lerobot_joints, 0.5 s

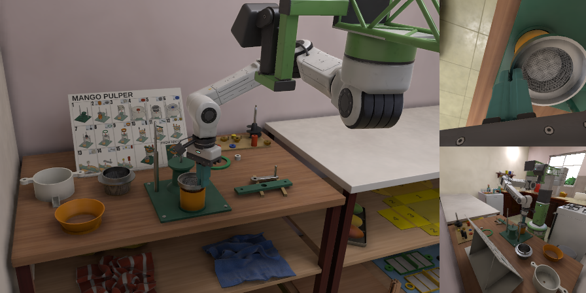R joints 12 95 -113 103 -90 67 -30, 674 260 111, 0 0 -100, 87 50 0, 3. Torso joints 405. Base. Camera -360 632 703, 85 -35 -40, -36 -93 4
{"j1.pos": 11.7, "j2.pos": 95.3, "j3.pos": -112.8, "j4.pos": 102.7, "j5.pos": -89.7, "j6.pos": 66.9, "j7.pos": -30.1, "grip.pos": 4, "t1.pos": 405.5, "forward.pos": 0.0, "left.pos": 0.0, "turn_left.pos": 0.0}

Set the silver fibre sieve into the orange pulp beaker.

{"j1.pos": 11.1, "j2.pos": 93.8, "j3.pos": -114.0, "j4.pos": 101.7, "j5.pos": -91.1, "j6.pos": 65.9, "j7.pos": -30.0, "grip.pos": 20, "t1.pos": 405.5, "forward.pos": 0.0, "left.pos": 0.0, "turn_left.pos": 0.0}
